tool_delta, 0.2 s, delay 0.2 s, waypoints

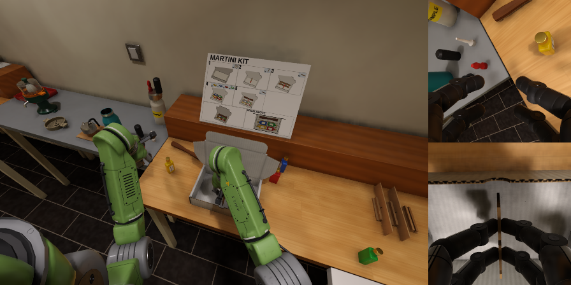R 46 657 367, 6 98 17, -95 0 30, 0, tips 18 -6 146, 18 7 146, -18 7 146, -18 -6 146. L -282 543 471, -11 82 56, 54 53 -66, 33, tips 18 25 147, 18 -25 147, -18 -25 147, -18 25 146. Base. Camera 1570, 0 72 69, 100 0 0

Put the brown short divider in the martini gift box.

R504500524500500501500t500515492i500478487m500477487r500523487 L500500500500500500501i500500500m500500500r500500500 B500500500
